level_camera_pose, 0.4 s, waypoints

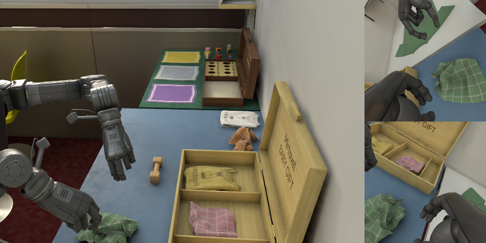R -253 610 641, -3 98 20, 100 5 -8, 38, tips 15 21 124, 23 73 125, 6 73 125, -10 40 66, -22 39 59. L -189 615 844, 15 99 8, -23 -5 97, 16, tips 15 -31 124, 24 -62 125, 7 -63 125, -10 -40 66, -21 -39 59. Base. Camera 1561, -1 47 88, 100 1 0
R437652410497598520600505492038t500500500i500500500m500500500r500500500l500500500 L453654461515599508477495597016t500500500i500500500m500500500r500500500l500500500 B500500500

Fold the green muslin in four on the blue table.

R434655409500597524600502492038l501500499 L452658454530595493523500597016r500500499l499500500
